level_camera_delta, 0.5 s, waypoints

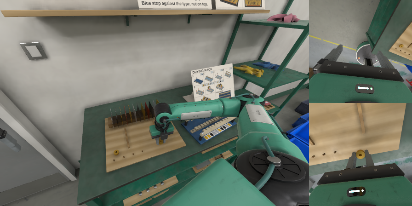R 34 560 375, -1 100 0, 96 1 29, 27. L -507 361 185, 0 100 0, 85 0 53, 110. Base. Head -32 38. Camera 624, 0 62 78, 100 0 0

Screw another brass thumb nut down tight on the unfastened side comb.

R623458523500432500490 L500500500 B500500500
